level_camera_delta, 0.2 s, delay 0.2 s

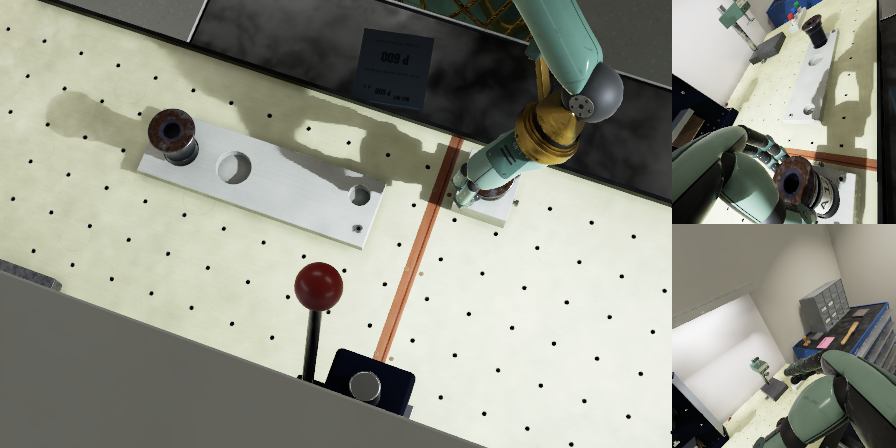R -68 741 710, 17 36 -92, -98 9 -15, 81, tips 13 -10 103, 18 89 104, 3 90 105. L 133 1097 372, 7 99 12, 84 -13 52, 43, tips 13 -7 105, 19 -64 105, 4 -62 105. Camera 1182, -3 96 28, 100 3 0

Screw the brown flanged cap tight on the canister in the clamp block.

R498501500500500500500 L497499500504567508485t502467493i498518495m500509497
